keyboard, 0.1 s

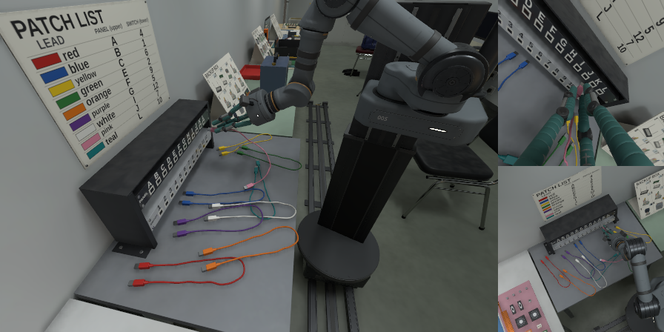R -112 384 689, -86 48 18, -47 -88 9, 16. Base. Camera 576, -1 63 77, 100 1 0

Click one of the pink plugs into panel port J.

> a10 f5 w2 x16
